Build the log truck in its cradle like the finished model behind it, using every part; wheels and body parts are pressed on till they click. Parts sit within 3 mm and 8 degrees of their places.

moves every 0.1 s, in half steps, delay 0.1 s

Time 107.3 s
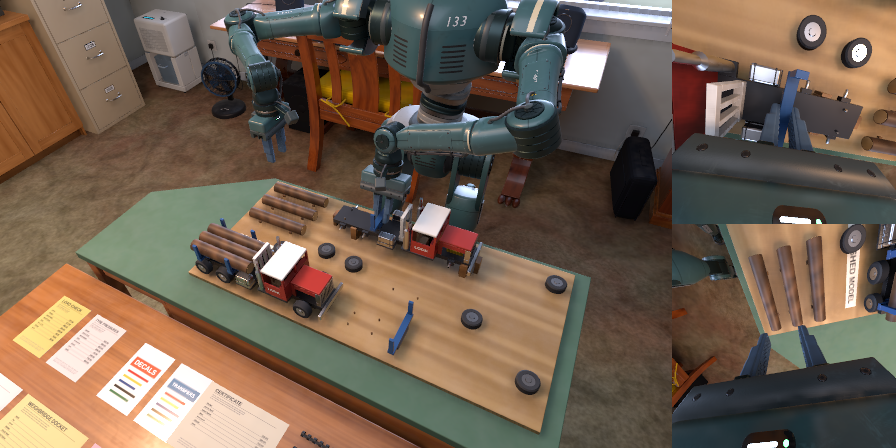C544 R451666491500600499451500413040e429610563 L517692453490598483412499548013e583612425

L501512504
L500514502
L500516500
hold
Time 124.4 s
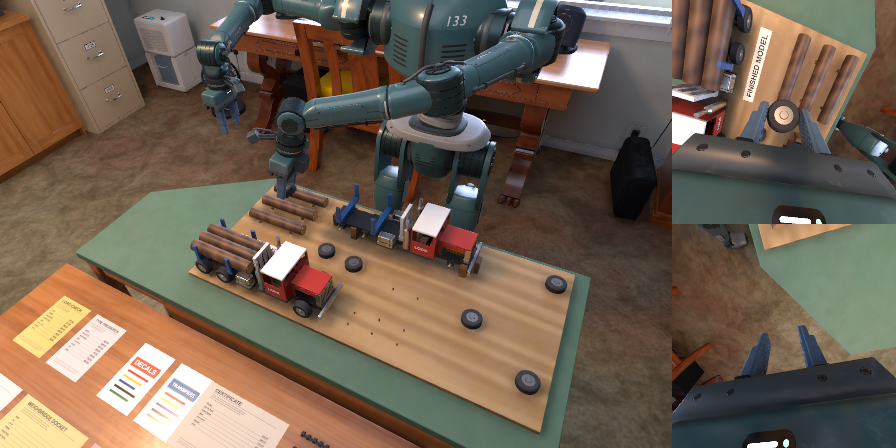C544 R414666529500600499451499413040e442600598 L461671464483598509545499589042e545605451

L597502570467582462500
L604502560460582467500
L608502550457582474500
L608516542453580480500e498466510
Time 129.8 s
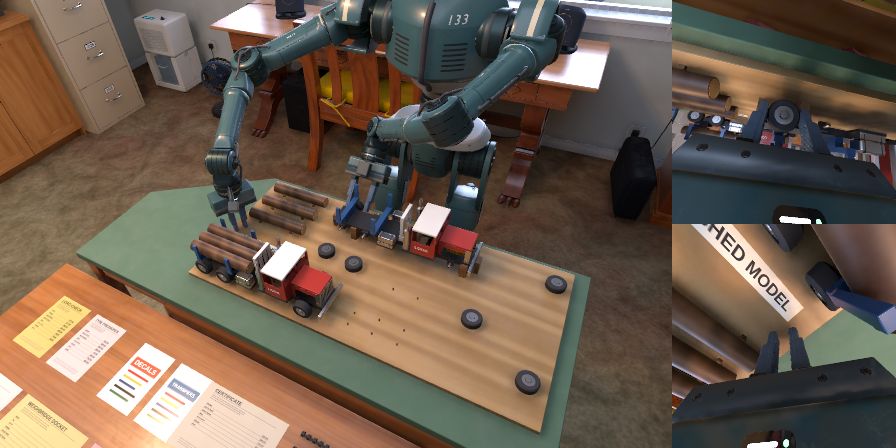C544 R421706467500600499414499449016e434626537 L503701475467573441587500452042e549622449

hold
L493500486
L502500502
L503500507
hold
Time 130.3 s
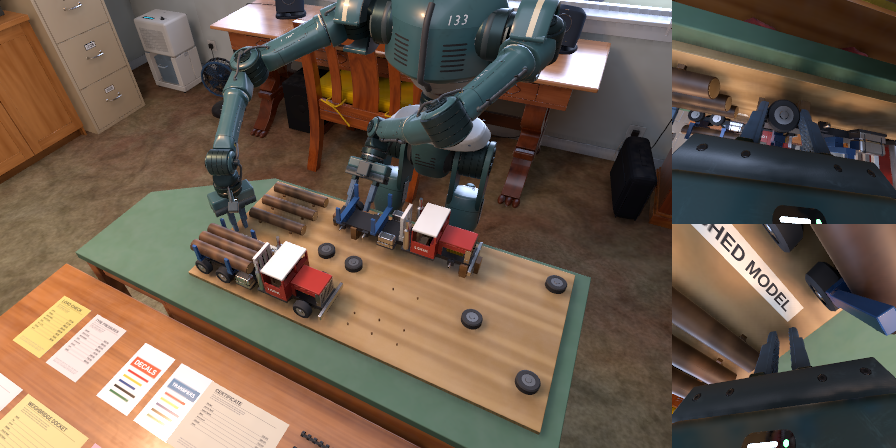C544 R421706467500600499414499449016e434626537 L503701475466572440587500451042e549622450

hold
L501500504500498498510
L501500504500498498508
hold
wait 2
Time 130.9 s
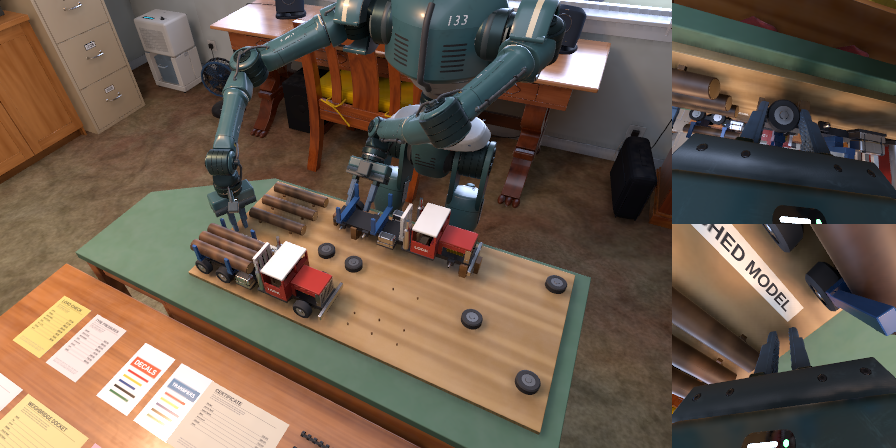C544 R421706467500600499414499449016e434626537 L503701475466572439587500451043e548623450

L498502500500500500500
L498500500
L502490509
L506474518502498498500
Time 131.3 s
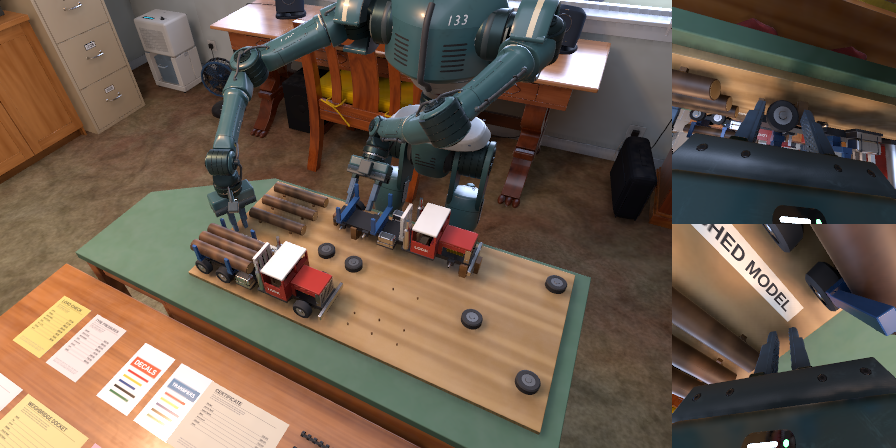C544 R421706467500600499414499449016e434626537 L504701476466572439587500451050e548623451

L512448521509490496500e505486489
L513422517516480491512e511476478
L515398505527470488500e522466464
L520386492536462485500e531446453
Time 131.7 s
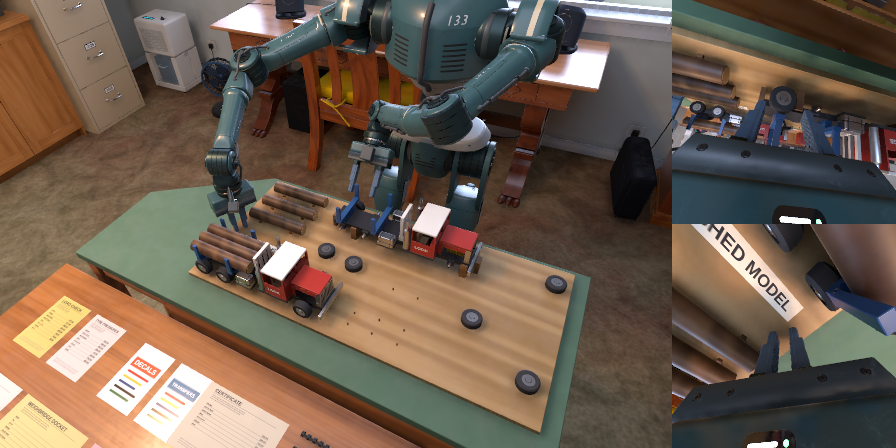C544 R421706467500600499414499449016e434626537 L506690481472576441591501458052e549620449

L535388471542458487500e548410439
Re504510501 L549402453543458489500e570392431
L564438430544456493500e612430418
Re501502494 L575474410546454496500e646482415
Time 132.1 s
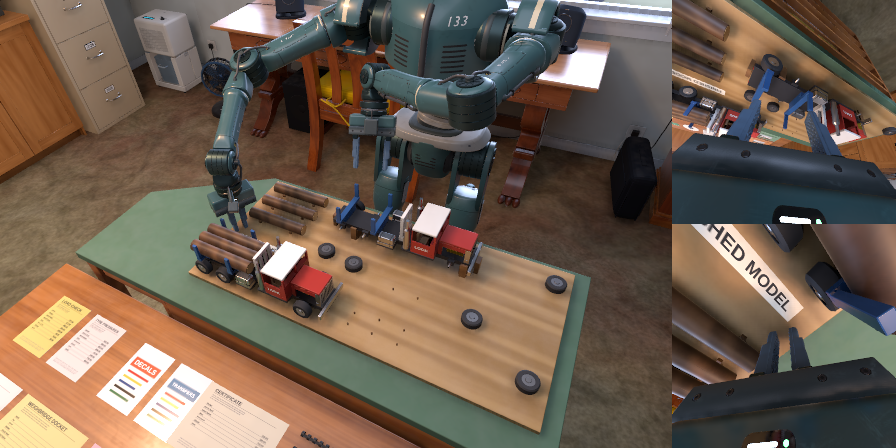C544 R421706467500600499414499449016e434626537 L514667476493591460599500484062e559603437

L581498399546456498500
L580502397545456502500
L576504398543456507500e678540471
L573502393543456511500
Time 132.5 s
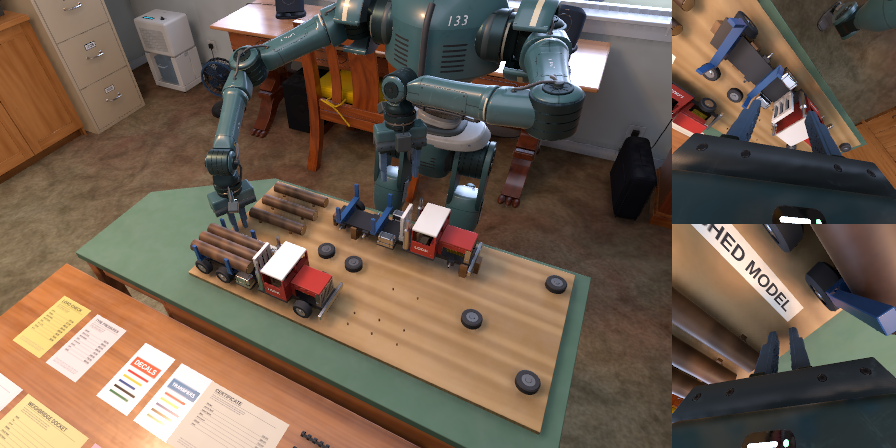C544 R421706467500600499414499449016e434625537 L530663457502600491599500516062e592603422

L571504389542458513500
L568504388540458515500
L562504385539458519500
L556502383536458522500
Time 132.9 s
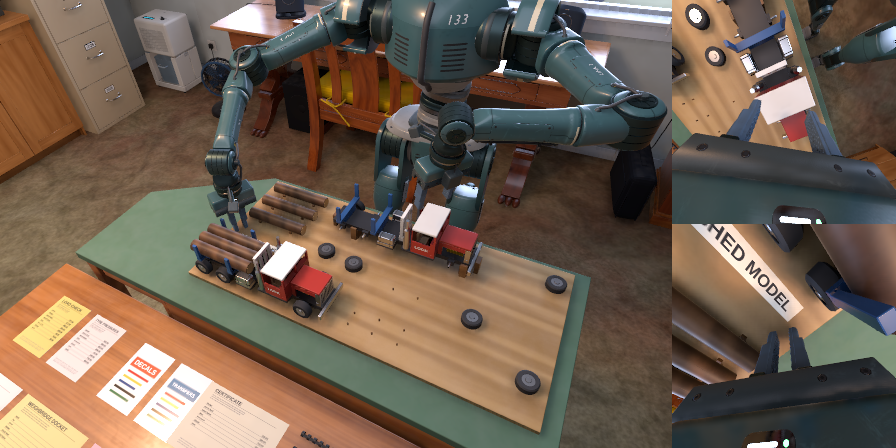C544 R421706467500600499414499449016e434625537 L546664435489597520589500546062e626610424

L552502382534458524500
L550504384531460525500
L546516385529460529500
L541532388526460532500
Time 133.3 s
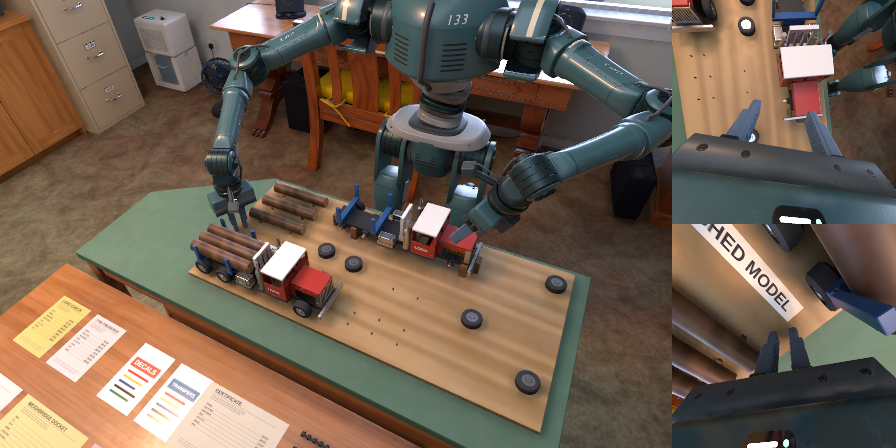C544 R421706467500600499414499449016e434625537 L558664411464586537571499570062e641613429

L526566408523460534500
L513598429523460536500
L498618452521458537500
L493622468517458536500
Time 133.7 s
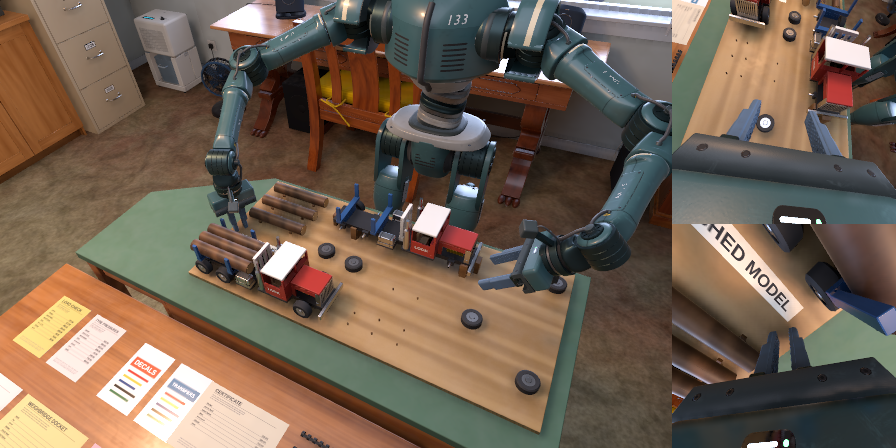C544 R421706467500600499414499449016e434625537 L565676391434566536548500588062e641622432

L491600484512468529500
L491570494506478520500
L490538498502488511500
hold
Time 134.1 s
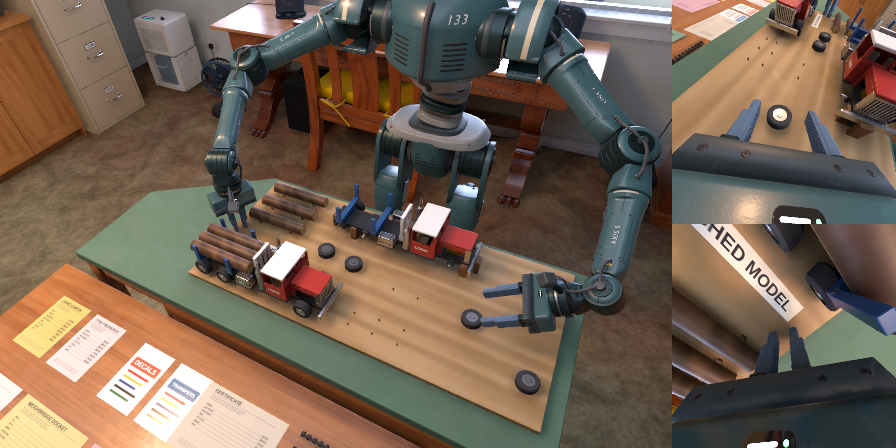C544 R421706467500600499414499449016e434625537 L565696387415547523526500597062e638637436

hold
hold
L496504499
hold
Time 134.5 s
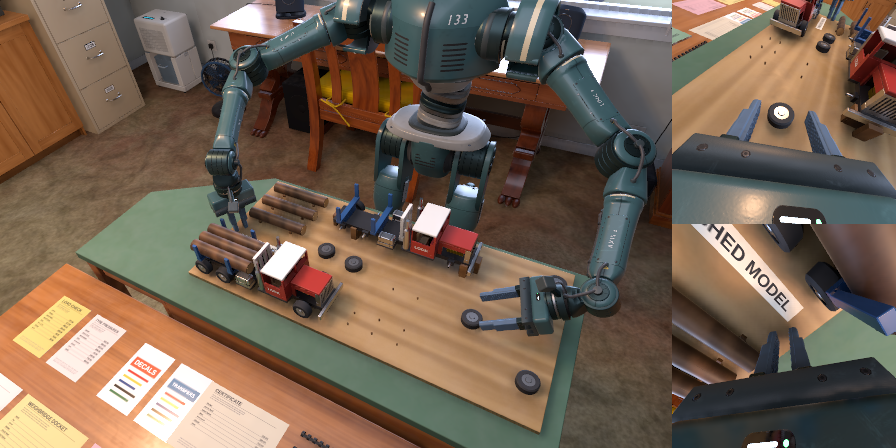C544 R421706467500600499414499449016e434625537 L564697387413545521524500597062e637638437

L489512502502500500500
L483520502
L479528504
L479530502
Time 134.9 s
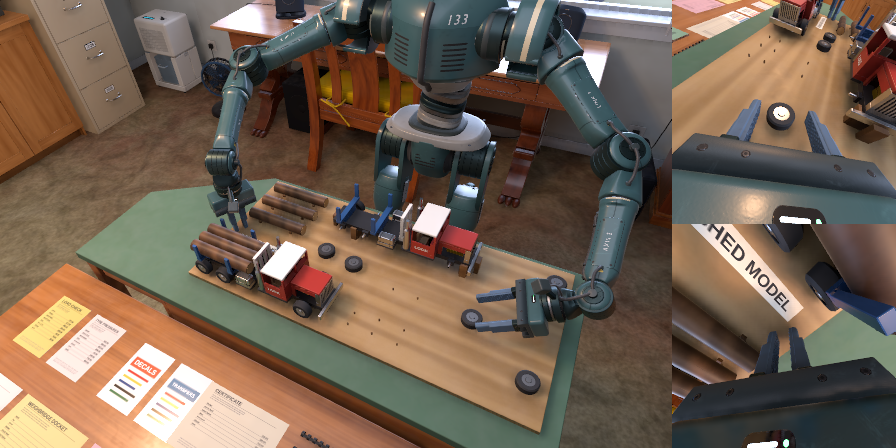C544 R421706467500600499414499449016e434625537 L563700387413545521524500597062e635639436

L481526502
L488518499
L494510499
hold
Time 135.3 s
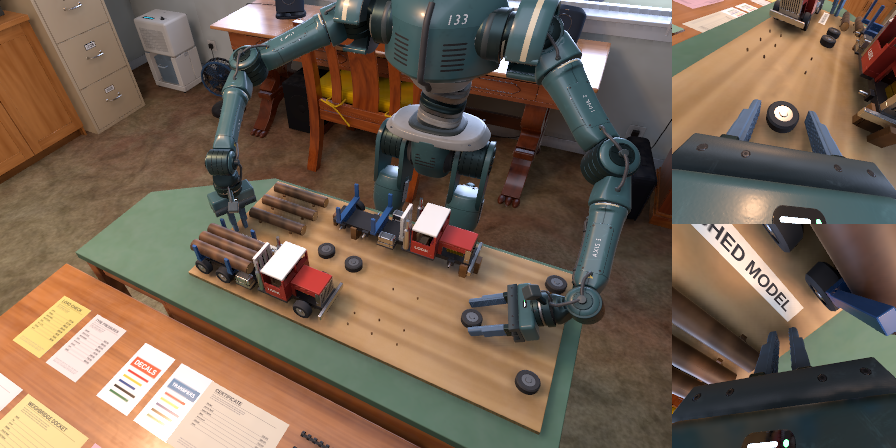C544 R421706467500600499414499449016e434625537 L560704388413545521524500597062e631642436

hold
L496502499500500498469
hold
hold
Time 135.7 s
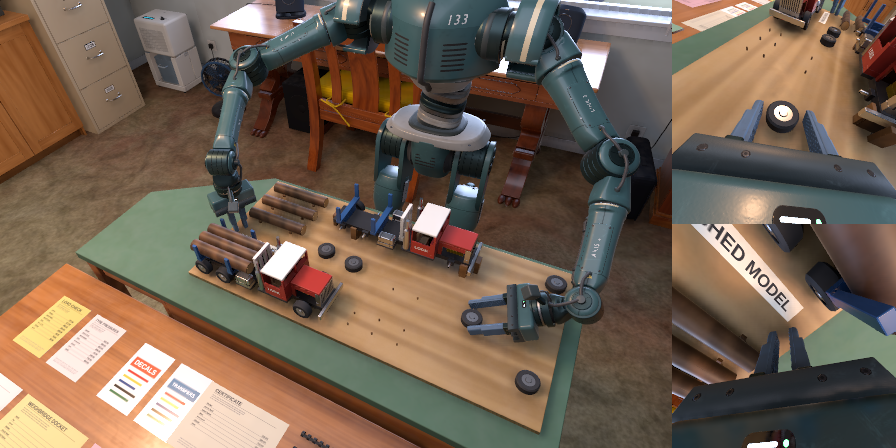C544 R421706467500600499414499449016e434625537 L560705388413545521524499597052e631642436

hold
hold
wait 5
L497504495
L495504495
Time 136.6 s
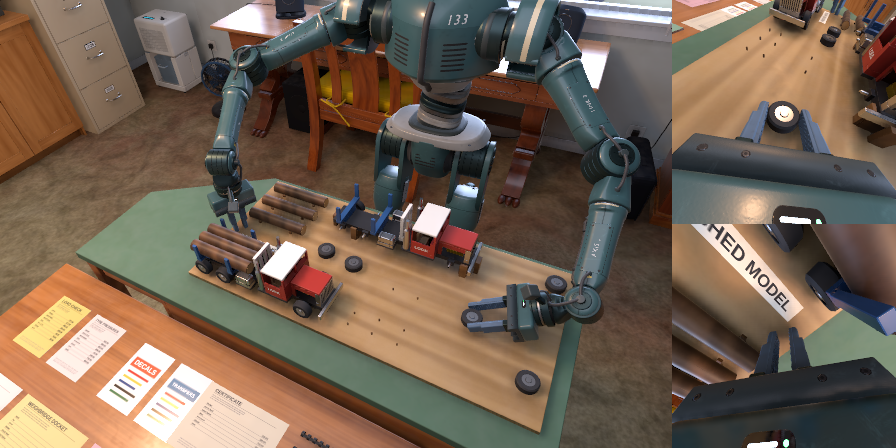C544 R421706467500600499414499449016e434625537 L560704388413545521524499597043e631642436

L495504497500500500500
hold
hold
L496488499500500498500e515484495
L494470501501498494500
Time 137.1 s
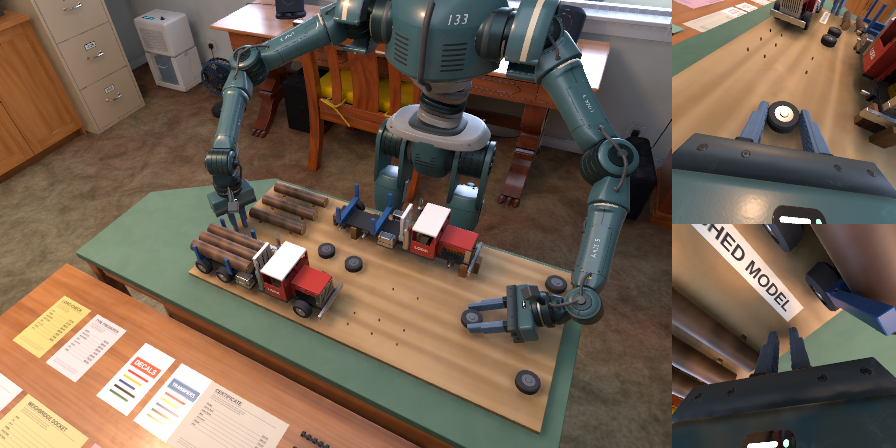C544 R421706467500600499414499449016e434625536 L560705388413545521524500597043e631642436

L481454510502494482500
L466452523500488471500
L456452533499486465500
L441468544504482462500
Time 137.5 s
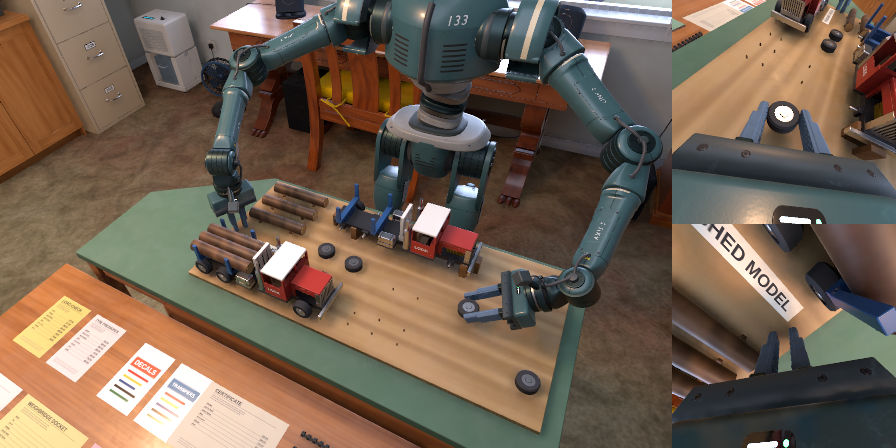C544 R421706467500600499414499449016e434625537 L556697390418555518519497598043e640633435

L426486556509480457500
L416498564512478455500
L416500564514478456500e426446455
L416500566518474455500e398444453
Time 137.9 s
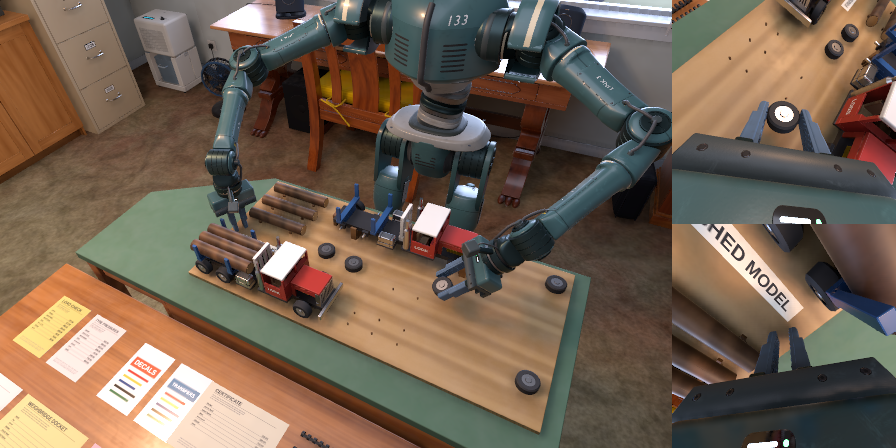C544 R421706467500600499414499449016e434625537 L542692402436576511504489599043e637622430

L412502567523470452500e378454461
L407502572527468453500
L404502573533466454500
L404502575536466457500
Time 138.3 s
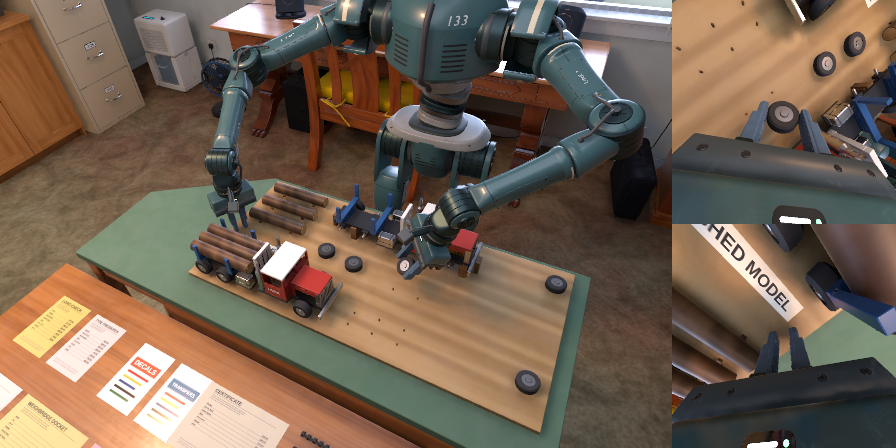C544 R421706467500600499414499449016e434625537 L524692417461591515480476595043e613613422

L403502577538464459500
L403502577541462464500
L403502577544462467500
L408508574543462471500
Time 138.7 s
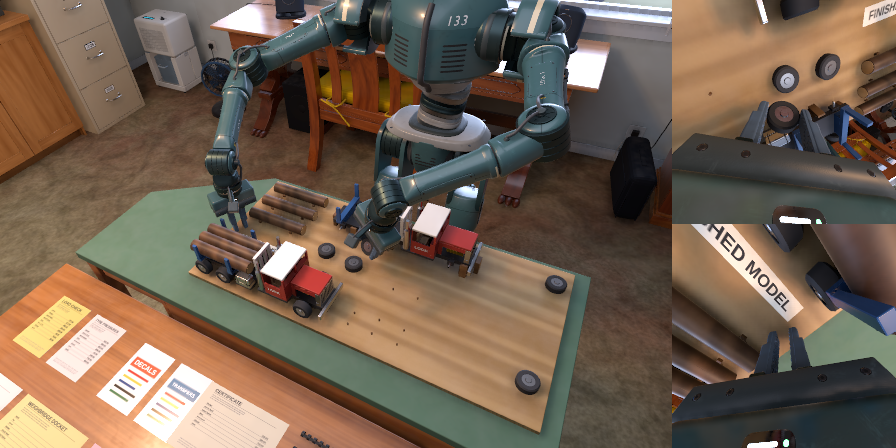C544 R421706467500600499414499449016e434625537 L505692433482593533448463577043e584615425

L420522564540464476500
L435536553537468479500
L464538535525478487500
L487534522
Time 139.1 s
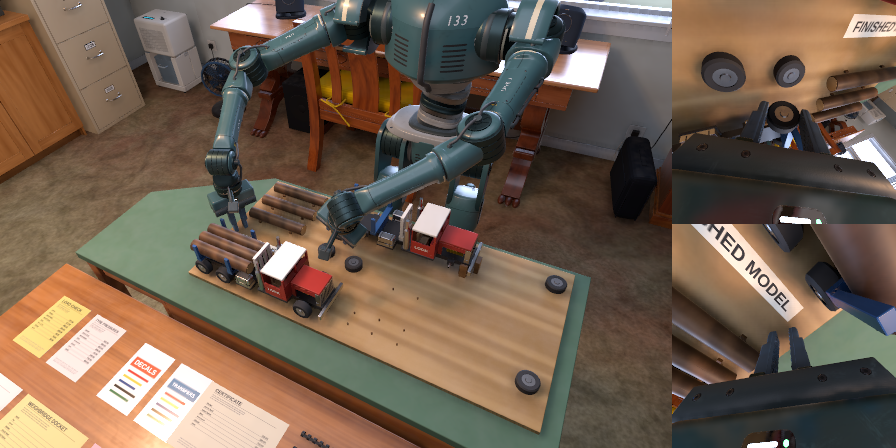C544 R421706467500600499414499449016e434625537 L489695447488582556424456548043e561625439

L501524506
L502516500
hold
hold
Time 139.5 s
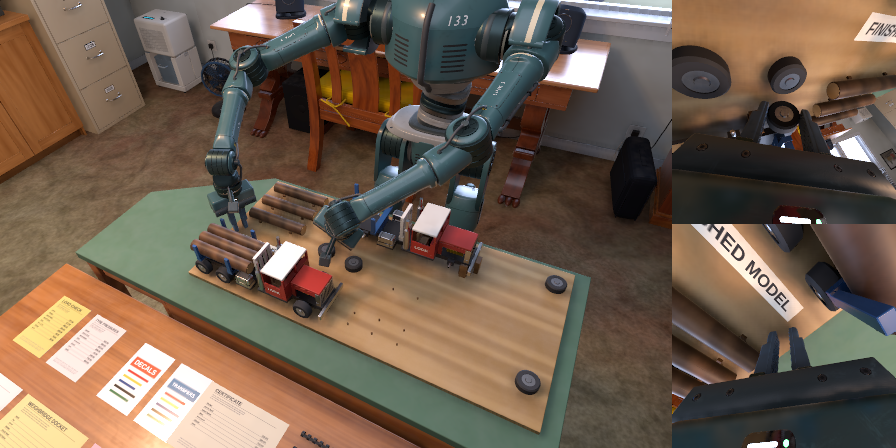C544 R421706467500600499414499449016e434625537 L488700450487580559421455543043e560629442

hold
hold
L500502500
L501502504
L503504507
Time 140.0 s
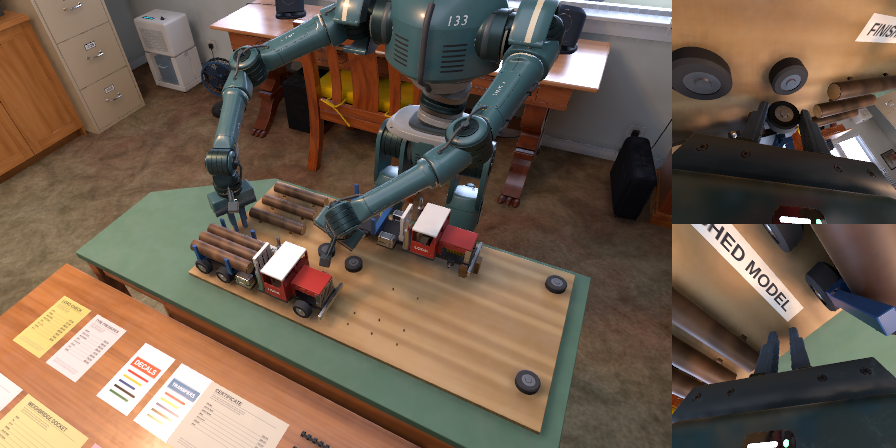C544 R421706467500600499414499449016e434625537 L488700450487580559421455543043e560629442

L500506508
L502506511
L504504511
L504502511
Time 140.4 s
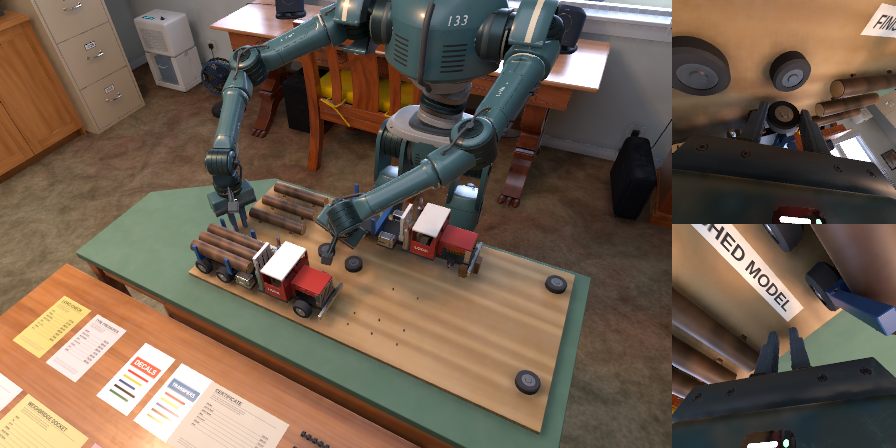C544 R421706467500600499414499449016e434625537 L489701452487580559421455543043e562629440

hold
hold
hold
L507504516
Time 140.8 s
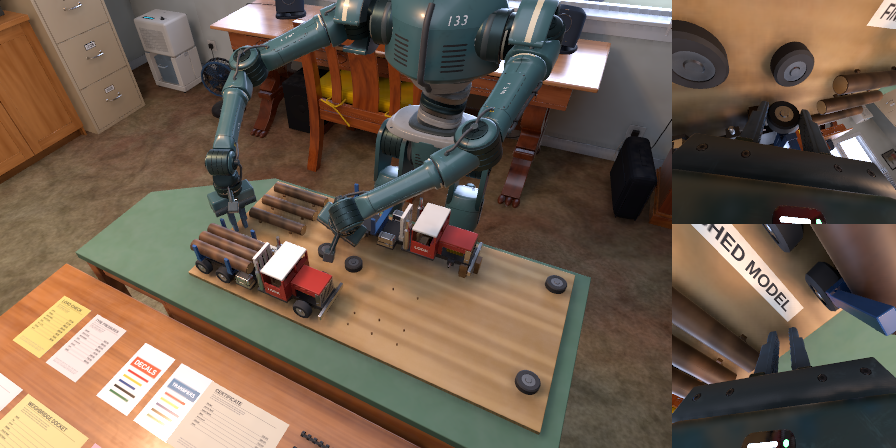C544 R421706467500600499414499449016e434625537 L490700454487580559421455543043e564629439

L517504532
L517504532
L515504532
hold
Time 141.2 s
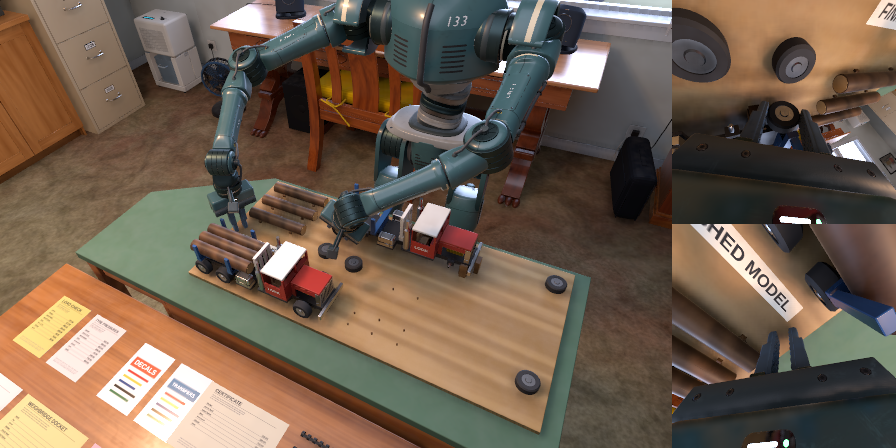C544 R421706467500600499414499449015e434625537 L490700454483581556421455542043e568628435

hold
L504504511
L495504497
L493504492
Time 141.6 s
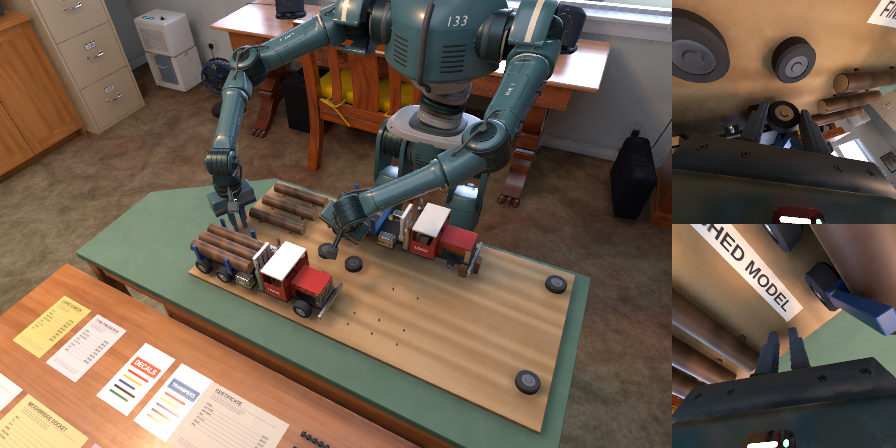C544 R421706467500600499414499449015e434625537 L490700455485580558421455542043e567628436

hold
hold
L495504495500502500510
L495504495500502500507
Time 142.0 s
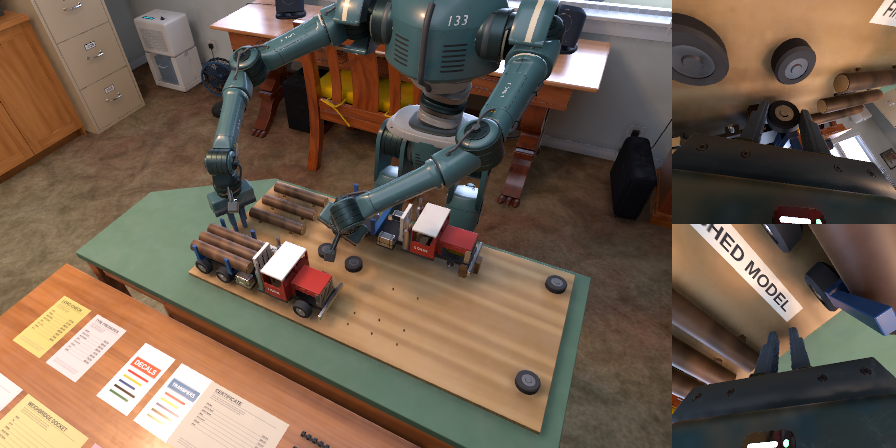C544 R421706467500600499414499449016e434625537 L490700454487579560421455542043e564629438

hold
hold
L498500498
L501488488
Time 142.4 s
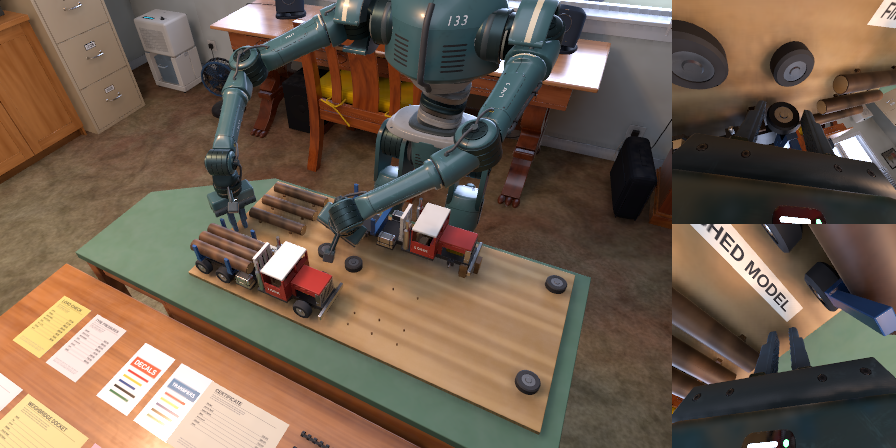C544 R421706467500600499414499449016e434625537 L490701454487579560422455543050e564629439

L501476476500498498500
L504466464499490496500
L507464459502480490500
L511480457507458479500
